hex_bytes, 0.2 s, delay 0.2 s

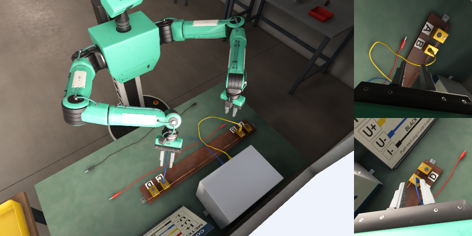R -35 914 375, -11 77 -63, -98 0 17, 31. L 290 924 663, 10 99 -12, 78 -16 -60, 31. Base. Camera 1088, 1 83 56, 100 -1 0

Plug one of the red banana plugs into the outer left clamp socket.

8B79EB9317087FA90FB8A76D7818848149778C4B8A800800800
